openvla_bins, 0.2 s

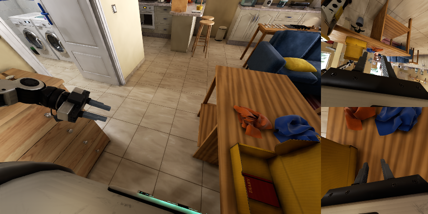R 597 215 333, -2 26 97, 100 -3 2, 35. L -210 24 407, 83 34 44, -2 -76 64, 40. Base. Head 14 50. Camera 1348, 0 -65 -76

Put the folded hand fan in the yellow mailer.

128 128 128 128 128 128 81 128 128 128 128 128 128 92 105 128 128 128 128
